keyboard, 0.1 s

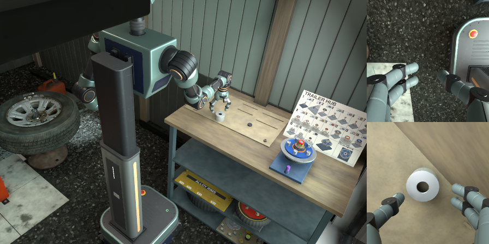R 293 1107 1553, 0 100 0, -97 0 -22, 72, tips 0 -45 146, 12 44 147, -12 44 147. L -392 1370 1502, -10 99 6, 73 11 -67, 30, tips 0 24 145, 12 -23 147, -12 -23 147. Base. Camera 2028, 4 62 79, 100 -6 0

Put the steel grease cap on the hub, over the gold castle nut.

R> d1 f1 L> d1 B 0 -1 0.0
